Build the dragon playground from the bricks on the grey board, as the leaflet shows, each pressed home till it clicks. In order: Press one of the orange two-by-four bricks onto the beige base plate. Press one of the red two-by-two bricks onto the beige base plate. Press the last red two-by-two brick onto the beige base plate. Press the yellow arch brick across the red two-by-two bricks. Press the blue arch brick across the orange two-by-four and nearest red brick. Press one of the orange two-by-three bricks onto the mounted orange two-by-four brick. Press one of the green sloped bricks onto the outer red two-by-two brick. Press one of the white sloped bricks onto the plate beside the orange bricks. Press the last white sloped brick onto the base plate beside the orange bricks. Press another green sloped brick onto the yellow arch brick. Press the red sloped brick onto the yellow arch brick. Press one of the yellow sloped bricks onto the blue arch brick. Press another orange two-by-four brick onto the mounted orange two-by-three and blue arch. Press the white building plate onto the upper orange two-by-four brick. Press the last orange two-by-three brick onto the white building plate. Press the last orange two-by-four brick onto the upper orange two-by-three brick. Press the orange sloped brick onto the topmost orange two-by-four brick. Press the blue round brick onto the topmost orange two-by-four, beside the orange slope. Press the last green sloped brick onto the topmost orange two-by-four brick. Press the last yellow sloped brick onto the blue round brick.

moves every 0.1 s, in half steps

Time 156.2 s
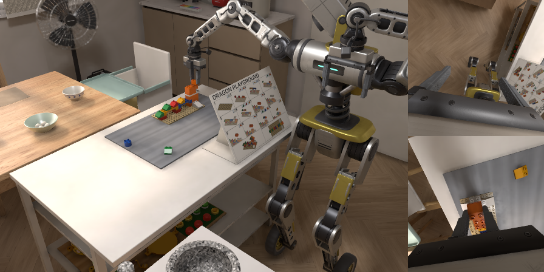C532 R488700704500600500573500431030e537603672 L602624506500600500427500568110e668582483

R502500499
R504502500
R502502504
hold
R498502501
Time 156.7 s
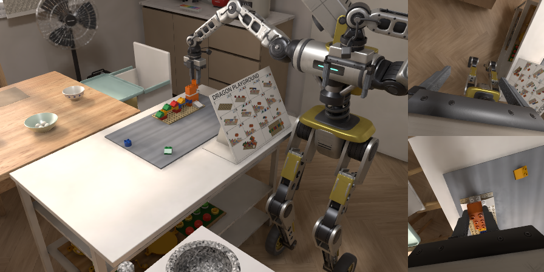C532 R488700704500600500573500431030e537603673 L602624506500600500427500568110e668582483

R499504498
R499510498
R499516498
R499518498
R499516498
R499508498
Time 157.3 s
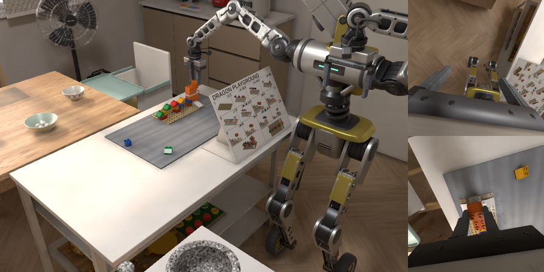C532 R488701704500600500573500431030e536604673 L602624506500600500427500568110e669582483

R499502498
R499500498
hold
hold
hold
R500500500500500500514
